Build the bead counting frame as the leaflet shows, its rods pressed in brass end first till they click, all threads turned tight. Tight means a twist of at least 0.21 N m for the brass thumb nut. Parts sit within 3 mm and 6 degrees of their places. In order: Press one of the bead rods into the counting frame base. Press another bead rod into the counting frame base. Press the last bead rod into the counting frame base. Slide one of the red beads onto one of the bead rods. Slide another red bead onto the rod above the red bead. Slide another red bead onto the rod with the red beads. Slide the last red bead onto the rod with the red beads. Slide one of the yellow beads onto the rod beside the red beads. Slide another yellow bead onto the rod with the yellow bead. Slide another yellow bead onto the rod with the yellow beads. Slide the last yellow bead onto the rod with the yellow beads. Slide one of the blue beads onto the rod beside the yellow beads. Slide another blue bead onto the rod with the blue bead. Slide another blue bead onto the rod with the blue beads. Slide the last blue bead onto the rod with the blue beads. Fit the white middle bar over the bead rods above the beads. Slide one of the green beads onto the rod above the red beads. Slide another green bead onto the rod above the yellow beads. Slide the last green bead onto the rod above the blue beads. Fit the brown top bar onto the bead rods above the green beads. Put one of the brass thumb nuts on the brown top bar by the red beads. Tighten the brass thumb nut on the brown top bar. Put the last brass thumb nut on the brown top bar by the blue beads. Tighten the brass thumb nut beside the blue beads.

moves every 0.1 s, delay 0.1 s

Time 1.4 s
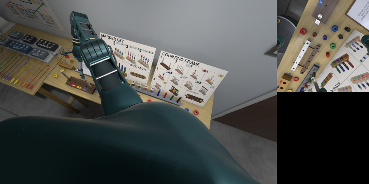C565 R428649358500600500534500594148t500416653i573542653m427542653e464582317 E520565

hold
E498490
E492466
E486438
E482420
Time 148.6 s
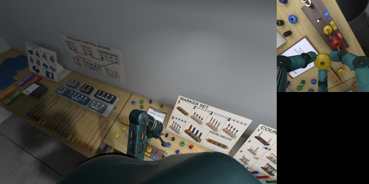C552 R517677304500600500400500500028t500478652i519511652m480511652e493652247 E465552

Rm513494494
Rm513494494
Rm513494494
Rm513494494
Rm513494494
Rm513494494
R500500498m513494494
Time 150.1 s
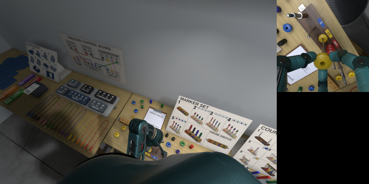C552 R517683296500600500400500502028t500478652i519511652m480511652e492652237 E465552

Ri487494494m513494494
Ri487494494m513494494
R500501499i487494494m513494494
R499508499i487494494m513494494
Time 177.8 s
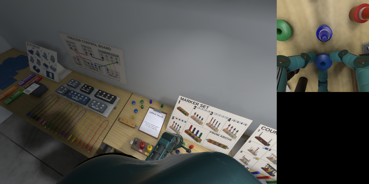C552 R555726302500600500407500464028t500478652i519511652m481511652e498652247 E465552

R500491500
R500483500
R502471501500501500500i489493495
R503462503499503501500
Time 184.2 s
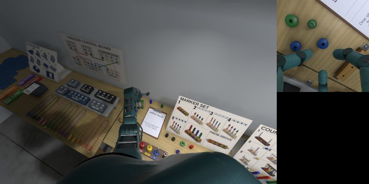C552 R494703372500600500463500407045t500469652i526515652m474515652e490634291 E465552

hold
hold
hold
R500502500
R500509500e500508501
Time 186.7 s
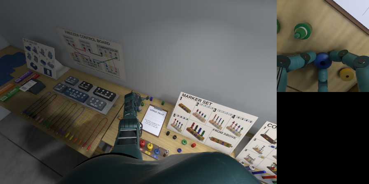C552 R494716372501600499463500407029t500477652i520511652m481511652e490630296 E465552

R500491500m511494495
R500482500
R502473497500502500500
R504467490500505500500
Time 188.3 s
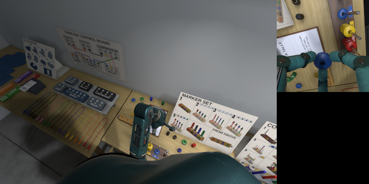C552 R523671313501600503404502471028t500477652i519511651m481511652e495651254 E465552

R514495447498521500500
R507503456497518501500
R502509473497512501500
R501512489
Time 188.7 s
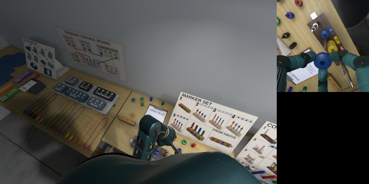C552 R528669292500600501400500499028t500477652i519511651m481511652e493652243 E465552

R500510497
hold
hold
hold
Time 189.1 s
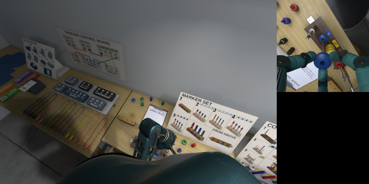C552 R528672290500600500400500501028t500477652i519511651m481511652e492652239 E465552

R501507501i491494495m510493495
R501515501i491494495m510493495
R500521500i491494496m510493496
R500526500i491494496m510493495
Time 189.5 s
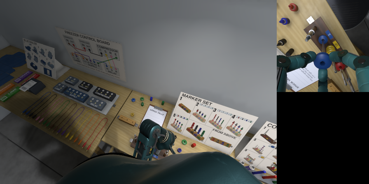C552 R528678290500600500400500501028t500477652i519511651m481511652e491652237 E465552

R500535500i491494496m510493495
R500542500t500506497i493495497m508494496
R500543499t500502499i498498499m503498499
R500538500t500499500i501500500m499500500
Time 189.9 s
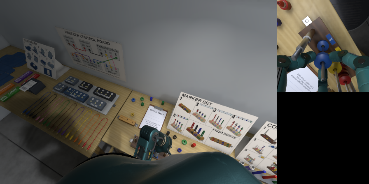C552 R528695290500600499400500501029t500477652i519511651m480511652e489652231 E465552

R500527500t500499500m499501500
R500516500t500498500i501501500m498501500
R500507500t500498500i502501500m498501500
R500502500t500495500i505503500m495503500
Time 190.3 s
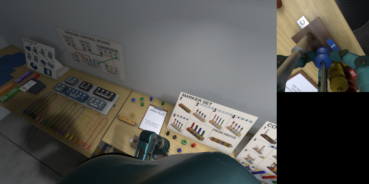C552 R528703290500600500400500501033t500474652i521512652m478513652e488652229 E465552

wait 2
Rt500498500
Rt500499501i501501501
R500499500
R500492500
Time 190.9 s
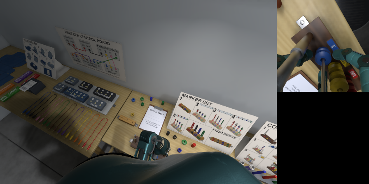C552 R528703290500600500400500501044t500469652i526515652m474515652e488652229 E465552

R500481500
R500463500
R500449500
R499443500
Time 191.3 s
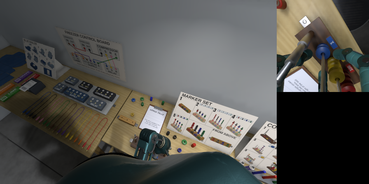C552 R528694290501600500400501501044t500469653i526515653m474515652e489652230 E465552

R499445501
R500454503
R500467509500497500500
R497482523501490499500
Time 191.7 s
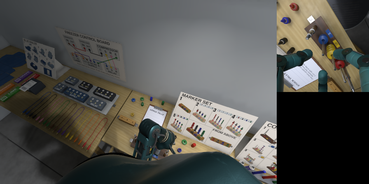C552 R528672291501600501400501501044t500469653i526515653m474515652e492652240 E465552

R492492538501483499500
R486498552500479500500
R481500561499477500500
R477501565499476501500
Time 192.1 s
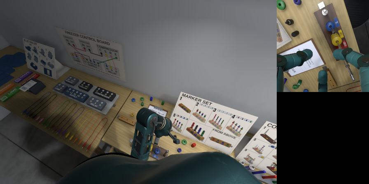C552 R524667310501600501403502475044t500469653i526515653m474515652e495650257 E465552

R475502565500476501500
R475503564500476501500
R475503563500476501500
R474503564501476501500
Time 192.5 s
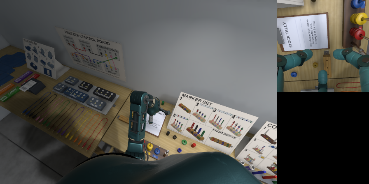C552 R515667334501600499416500446044t500469653i526515653m474515652e495646270 E465552

R474503564501476501500
R473503564501476501500
R473503563501476501500
R473503562501477501500
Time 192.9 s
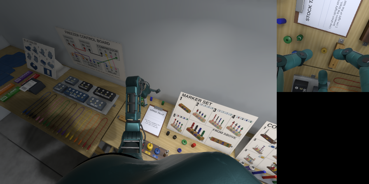C552 R504669361500600498440499420044t500469653i526515653m474515652e492637288 E465552

R474503559501477501500
R477503550502479500500
R481504540503483500500
R488507525503490501500
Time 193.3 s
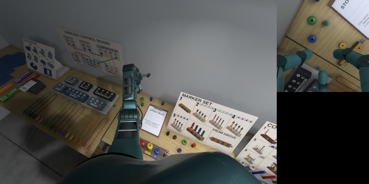C552 R492670388501600498473498404044t500469653i526515653m474515652e489617308 E465552

R494509512502495501500
R499507503
R500503500
hold
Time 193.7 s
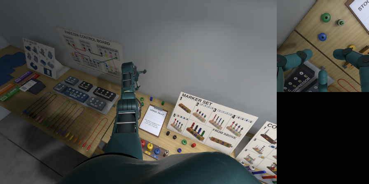C552 R489673393500600499480499402044t500469653i526515653m474515652e488614310 E465552

hold
hold
R500504500e500504500
R500511500e500510500
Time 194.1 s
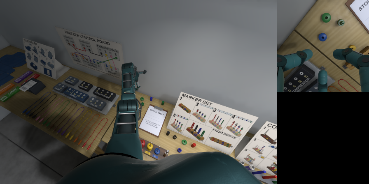C552 R489673393500600500480500402044t500469653i526515653m474515652e489614310 E465552

R500518500e500517500
R500523501e500520500
R500526501e500521500
R500524500e500521500
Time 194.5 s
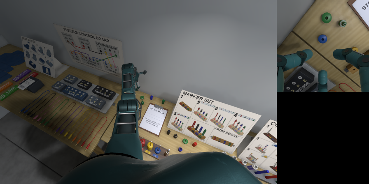C552 R489674393500600500480500402044t500469653i526515653m474515652e488614310 E465552

R500521499e500521500
R500520500e500520500
R500519500e500521500
R500521500e500521500
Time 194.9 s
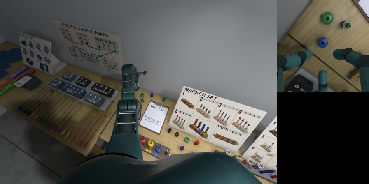C552 R489675393500600500480500402044t500469653i526515653m474515652e489614310 E465552

R500521500e500521500
R500520500e500521500
R500518500e500521500
R500514500e500521500
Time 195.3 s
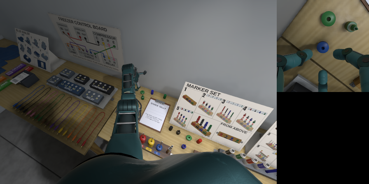C552 R489675393500600500480500402044t500469653i526515653m474515652e489614310 E465552

R500507500
hold
hold
hold
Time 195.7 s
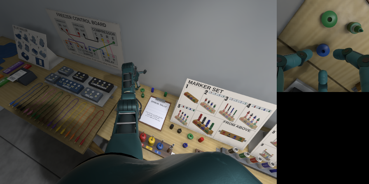C552 R489673393500600500480500402044t500469653i526515653m474515652e489614310 E465552

hold
R500508499
R499515499
R499522499
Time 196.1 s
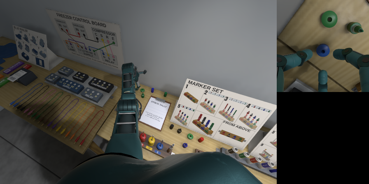C552 R489674393500600500480500402044t500469653i526515653m474515652e489614310 E465552

R500525500
R500522500
R500514501t500504500i497498500m502499500
R500506500t500509500i492496500m507496500
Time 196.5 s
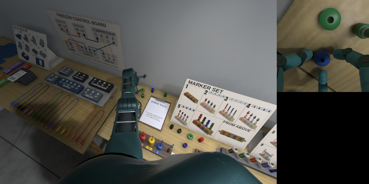C552 R489684393500600499480499402044t500469653i526515653m474515652e488612311 E465552

Rt500511500i490494500m510494500
R500500500t500504498i495497498m505497498
Rt500507497i491495496m509495496
Rt500510495i487493493m513493493
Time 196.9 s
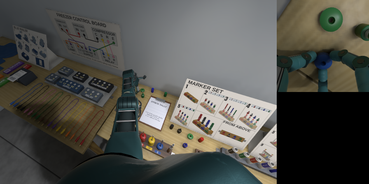C552 R489686393500600500480500402030t500477653i520512653m479512653e488611312 E465552

Rm512493495
R500499500
R500491499i489494495
R499482499
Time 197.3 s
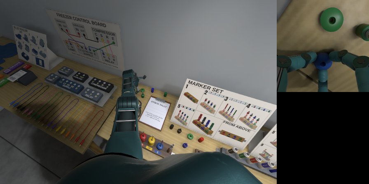C552 R489686393500600500480500402028t500478652i519511652m480512652e488611312 E465552

R497475497
R492472493499501499500
R479477482498501498500
R467483472497501497500
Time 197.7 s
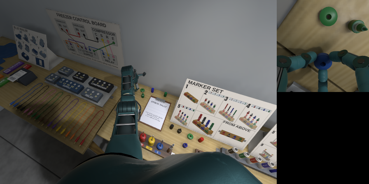C552 R487676391500600500480500402028t500478652i519511652m480512652e487616308 E465552

R461487465497502497500
R460488461497502497500
R463490457
R468491455499501499500
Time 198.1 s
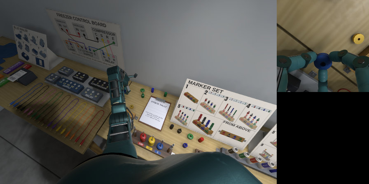C552 R472669377504600497477498403028t500478652i519511652m480512652e479626299 E465552

R473493452
R476494449
R479494448500500501500
R480494447500500502500
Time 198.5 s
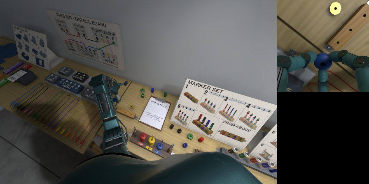C552 R459665354505600497477498403028t500478652i519511652m480512652e474638282 E465552

R481495447500500502500
R481495447500500501500
R482494447500499501500
R482494448500499501500
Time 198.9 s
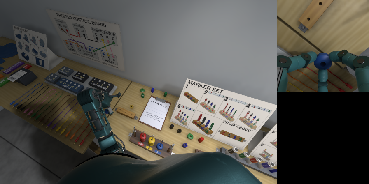C552 R452663334503600499477500403028t500478652i519511652m480512652e473644271 E465552

R484495452500500501500
R486496458500500501500
R490497470
R494498482499499501500m512492494
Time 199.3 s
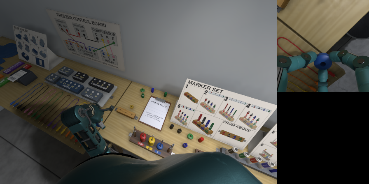C552 R444660312501600501478501403028t500478652i519511652m480512652e473648259 E465552

R497499492
R499500498499500500500m511492494
Rm511492494
Rm511492495
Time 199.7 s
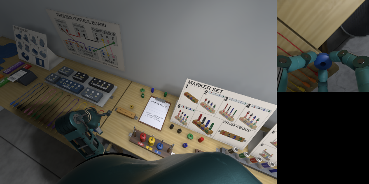C552 R443660308500600500478500402028t500478652i519511652m480511652e473648258 E465552

Rm511492495 B500500501
Rm511492495 B500500510
Rm511492494 B500500525
Rm511492494 B500500543
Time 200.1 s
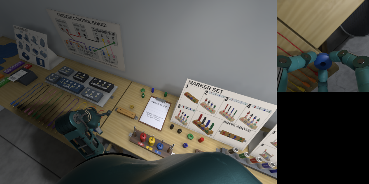C552 R443660308500600500478500402028t500478652i519511652m480512652e472648257 E465552

R499500499m511492494 B500500556
Rm511492495 B500500564
Rm511492495 B500500565
R500500500m511492495 B500500560
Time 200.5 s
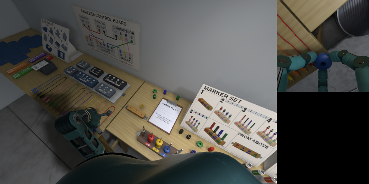C552 R443660308500600500478500402028t500478652i519511652m480511651e473648258 E465552

Rm511492495 B500500549
Rm511492495 B500500535
Rm511492495 B500500518
R501500501m511491494 B497500504
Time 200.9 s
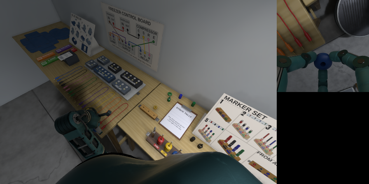C552 R443660308500600500478500402028t500478652i519511652m480512652e473648258 E465552

Rm511491494 B489500498
Rm511491495 B480500498
Rm511491495 B470500500
Rm511491495 B461500500
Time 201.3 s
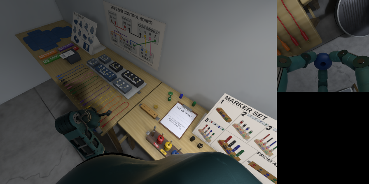C552 R443660308500600500478500402028t500478652i519511652m480512652e474648255 E465552

Ri490493495m511491494 B453500500
Ri490493495m511491494 B447500500
Ri490493495m511491494 B441500500
Ri490493495m511491494 B436500499
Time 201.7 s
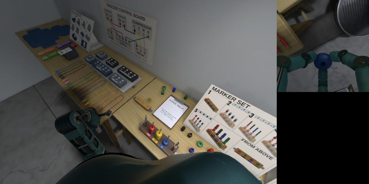C552 R443660308500600500478500402028t500478652i519511652m480511652e475648255 E465552

Ri490493495m511491494 B433500499
Ri490493495m511491494 B431500499
Ri490493496m511491495 B431500500
Ri490493496m511491495 B432500500
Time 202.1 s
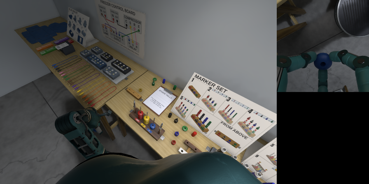C552 R443660308500600500478500402028t500478652i519511652m480511652e473648258 E465552

Ri490493495m511491494 B434500500
Rt500509497i490493495m511491494 B438500499
Ri490493495m511491494 B444500499
Ri490493495m511491494 B450500500
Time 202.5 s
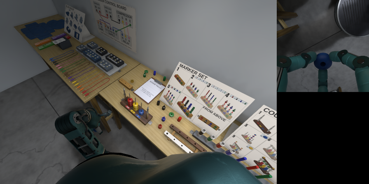C552 R443660309500600500478500402028t500478652i519511652m480511652e474648256 E465552

Ri490493495m511491494 B457500500
Ri490493495m511491494 B466500500
Ri490493495m511491494 B475500500
Ri490493495m511491494 B484500500
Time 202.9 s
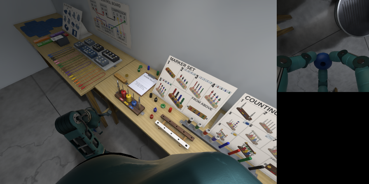C552 R443660309500600500478500402028t500478652i519511652m480511652e472648259 E465552

Ri490493495m511491494 B493500499
Ri490493495m511491494 B499500495
Ri490493495m511491494 B501500487
Ri490493495m511491494 B500500476
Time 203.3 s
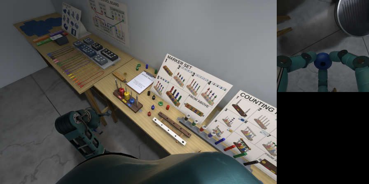C552 R443660309500600500478500402028t500478652i519511652m480511652e473648258 E465552

R501500500i490493495m511491494 B500500466
Ri490493495m511491494 B500500458
Ri490493495m511491494 B500500450
R500500501i490493495m511490494 B500500443
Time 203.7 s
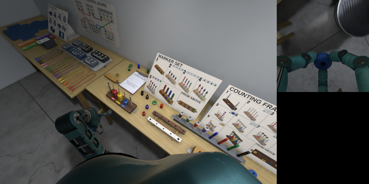C552 R443660309500600500478500402028t500478652i519511652m480511652e473648259 E465552

Ri490492495m510490494 B500500436
Ri490492495m510490494 B500500430
R501500500i490492495m510490494 B500500426
Rt500509496i490492495m510490494 B500500423
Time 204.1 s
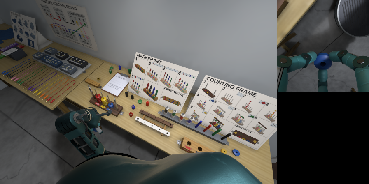C552 R443660309500600500478500402028t500478652i519511652m480511652e474648259 E465552

Ri490492495m510490494 B500500420
Ri490492495m510490494 B500500418
Ri490492495m510490494 B500500418
Ri490492495m510490494 B500500419
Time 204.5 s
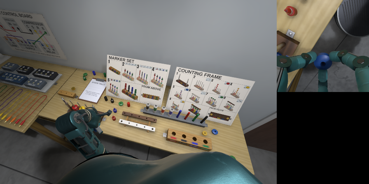C552 R443660309500600500478500402028t500478652i519511652m480511652e473648258 E465552

Ri490492495m510490494 B500500422
Ri490492495m510490494 B500500425
Ri490492495m510490494 B500500430
Ri490492495m510490495 B500500436
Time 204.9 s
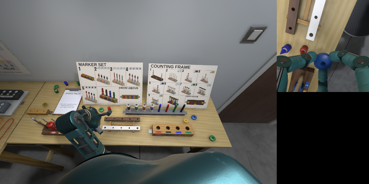C552 R443660309500600500478500402028t500478652i519511652m480511651e474648259 E465552

Ri490492495m510490495 B500500442
Ri490492495m510490495 B500500449
Ri490492495m511490494 B500500458
Ri490492495m511490494 B500500467
